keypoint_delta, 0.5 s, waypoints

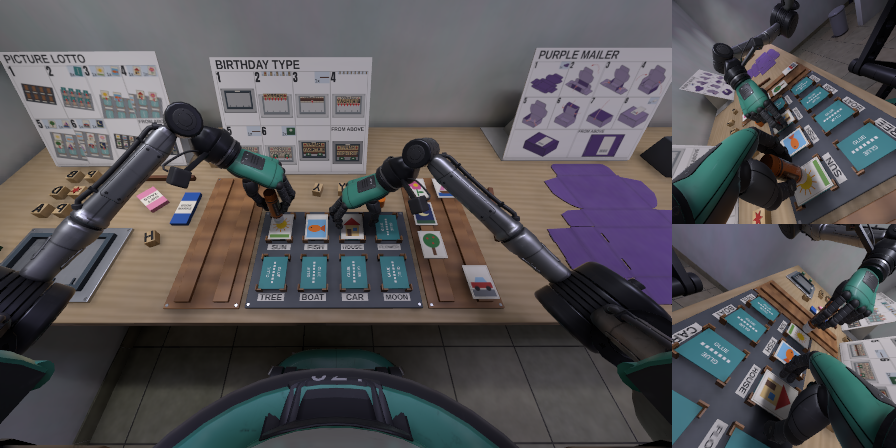R 49 451 319, 0 100 0, -100 0 -1, 63, tips 16 7 125, 23 85 126, 6 85 125, -10 42 60, -22 40 55. L -141 395 324, 0 100 0, -100 0 0, 18, tips 15 -31 124, 23 -65 125, 6 -63 125, -10 -43 55, -22 -42 50. Base. Head 0 48. Camera 493, 0 82 57, 100 0 0

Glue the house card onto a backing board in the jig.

R521505500517495501508504501t499500500i500501500m500501500r500500504l500500504 L500500500515500500486500500t502474490i497515494m500512494r500500500l500500501 B500500500 E500500
